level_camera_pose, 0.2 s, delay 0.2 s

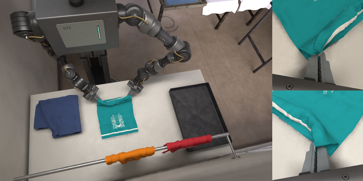R -188 1251 466, 55 79 -27, -50 5 -86, 2. L 33 1250 510, -43 79 -44, -78 -8 62, 3. Base. Camera 2089, 6 91 40, 100 -7 0
R453813366555579473450505414002 L508812377457579456422492562003 B500500500

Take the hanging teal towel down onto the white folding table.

R453813367555579473450505414002 L508812378457579456422492562005 B437500502
